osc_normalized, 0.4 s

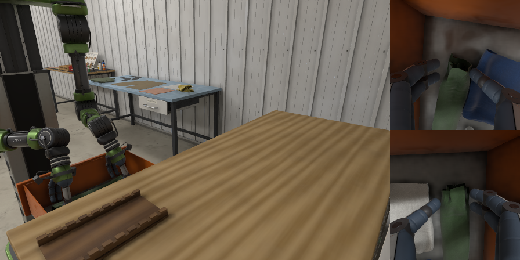R 433 -70 742, -17 -16 -97, -98 -3 17, 44, tips 0 -31 146, 12 30 146, -12 30 147. L 435 166 743, -19 14 -97, 98 9 -18, 44, tips 0 31 145, 12 -30 147, -12 -30 146. Base. Camera 1297 -278 1279, -64 69 -34, 73 68 -1

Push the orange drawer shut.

[0.005, 0.000, 0.099, 0.000, 0.000, 0.000, 0.29, 0.000, 0.000, 0.000, 0.000, 0.000, 0.000, 0.000, 0.000, 0.000, 0.000, 0.002, 0.097, 0.000, 0.000, 0.000, 0.30, 0.000, 0.000, 0.000, 0.000, 0.000, 0.000, 0.000, 0.000, 0.000, 0.000, 0.000, 0.000]
